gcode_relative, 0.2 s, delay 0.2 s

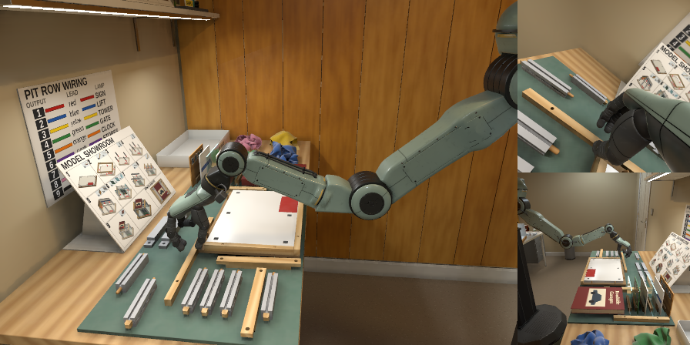R 802 239 60, 0 0 -100, 97 24 0, 25, tips 19 34 148, 30 78 150, 8 79 150, -14 48 80. Base. Camera 313 970 581, 34 -87 -36, -93 -36 -3

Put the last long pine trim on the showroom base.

G91 G1 X0.2 Y-0.7 Z-9.2 A0.0 B0.0 C-0.2 S25.4
